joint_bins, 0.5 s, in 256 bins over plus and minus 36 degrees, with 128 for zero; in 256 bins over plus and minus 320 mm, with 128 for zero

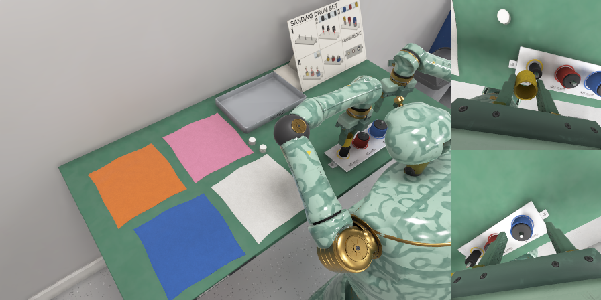R joints 139 75 -94 121 -120 134 -161, 441 -345 115, -1 0 -100, -34 -94 0, 72. L joints 136 -5 -90 90 150 -107 129, 419 -105 112, -1 0 -100, 0 -100 0, 36. Torso joints 130. Base. Camera 27 675 958, 53 -38 -76, -58 -82 0

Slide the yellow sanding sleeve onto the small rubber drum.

128 128 128 128 128 128 128 168 124 114 125 114 123 131 126 74 128 128 128 128
